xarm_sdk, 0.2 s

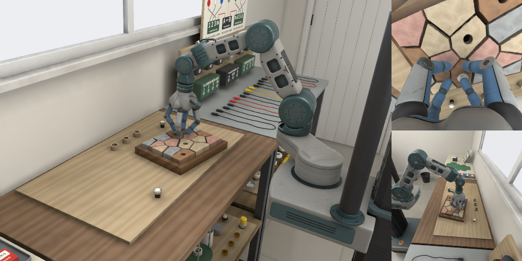R 593 -65 84, 4 1 -100, 95 30 4, 33, tips 0 -29 158, 29 0 157, 0 24 154, -29 0 157. Base. Camera -81 1128 719, 41 -81 -42, -88 -48 6
arm.set_servo_cartesian([593.0, -65.5, 83.9, 177.7, 0.3, 107.3])
arm.set_gripper_position(176)
arm.move_thumb(0.0, -28.5, 157.7)
arm.move_index(29.0, 0.0, 157.0)
arm.move_middle(0.0, 23.7, 153.6)
arm.move_ring(-29.2, 0.0, 157.5)
base.move(0.0, 0.0, 0.0)

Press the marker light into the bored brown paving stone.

arm.set_servo_cartesian([588.5, -66.6, 67.9, 179.8, -0.1, 107.4])
arm.set_gripper_position(221)
arm.move_index(29.1, 0.0, 157.0)
arm.move_middle(0.0, 32.7, 159.6)
